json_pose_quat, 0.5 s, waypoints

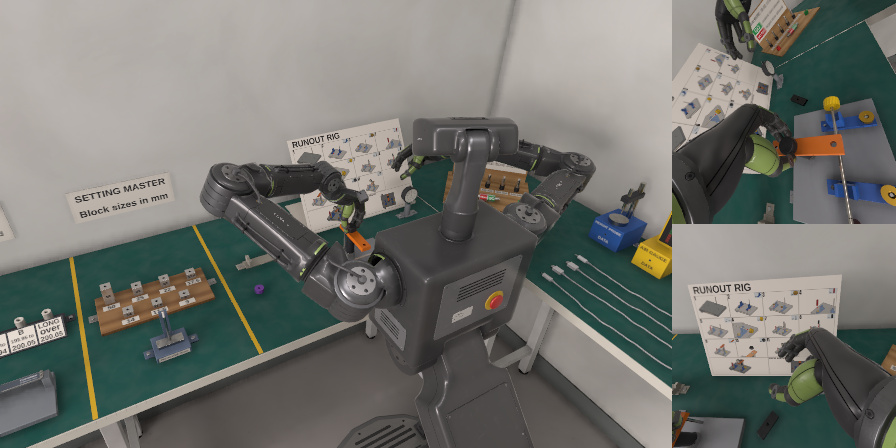R 501 -232 203, 17 62 -76, 96 -27 0, 45, tips 15 17 124, 24 76 126, 6 76 126, -10 40 66, -21 39 60. L 411 -6 126, 0 0 -100, -41 91 0, 25, tips 14 -28 124, 23 -67 125, 6 -67 125, -10 -41 57, -22 -41 52. Base. Camera -507 581 882, 71 -42 -57, -49 -87 2
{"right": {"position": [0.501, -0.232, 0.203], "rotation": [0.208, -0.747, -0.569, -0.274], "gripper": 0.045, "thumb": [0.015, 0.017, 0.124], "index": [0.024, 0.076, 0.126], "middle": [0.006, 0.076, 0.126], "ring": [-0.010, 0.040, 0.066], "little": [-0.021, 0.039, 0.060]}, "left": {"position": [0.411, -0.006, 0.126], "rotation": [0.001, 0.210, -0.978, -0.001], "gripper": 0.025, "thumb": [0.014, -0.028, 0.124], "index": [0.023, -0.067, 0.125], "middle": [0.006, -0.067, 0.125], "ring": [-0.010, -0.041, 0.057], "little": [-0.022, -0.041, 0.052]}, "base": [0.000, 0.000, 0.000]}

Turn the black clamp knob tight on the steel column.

{"right": {"position": [0.501, -0.231, 0.203], "middle": [0.006, 0.077, 0.125]}, "left": {"position": [0.410, -0.007, 0.127], "rotation": [0.002, -0.181, -0.983, -0.001], "gripper": 0.010, "thumb": [0.017, -0.043, 0.120], "index": [0.022, -0.058, 0.123], "middle": [0.006, -0.061, 0.122], "ring": [-0.011, -0.043, 0.055], "little": [-0.022, -0.042, 0.051]}}
